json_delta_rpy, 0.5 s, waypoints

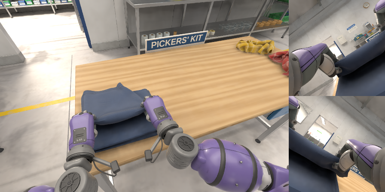R 494 -137 894, 76 5 -65, 65 4 76, 3, tips 15 30 124, 21 48 125, 5 48 126, -12 48 122. L 497 55 894, 76 -7 -64, -64 5 -76, 5, tips 15 -28 124, 21 -48 125, 3 -47 126, -13 -48 122. Base. Head -19 45. Camera 171 -26 1291, 67 -23 -71, -33 -95 0

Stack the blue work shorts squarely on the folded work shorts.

{"right": {"position": {"x": -32.8, "y": -0.4, "z": -14.9}, "rotation": {"roll": 0.1, "pitch": -4.4, "yaw": 0.0}, "grip": 0.00, "thumb": {"thumb_x": 5.0, "thumb_y": 40.0, "thumb_z": -19.0}, "index": {"index_x": -3.3, "index_y": -23.5, "index_z": -12.8}, "middle": {"middle_x": 0.4, "middle_y": -12.4, "middle_z": -7.2}, "ring": {"ring_x": 0.1, "ring_y": -0.4, "ring_z": -0.2}}, "left": {"position": {"x": -33.3, "y": 1.0, "z": -15.2}, "rotation": {"roll": -0.1, "pitch": -4.1, "yaw": 0.0}, "grip": 0.00, "thumb": {"thumb_x": 4.7, "thumb_y": -38.3, "thumb_z": -17.1}, "index": {"index_x": -3.6, "index_y": 23.5, "index_z": -12.7}, "middle": {"middle_x": 2.7, "middle_y": 12.3, "middle_z": -7.5}, "ring": {"ring_x": 0.3, "ring_y": 1.2, "ring_z": -0.6}}, "base": {"forward": -0.1, "left": 0.1, "turn_left": 0.0}}
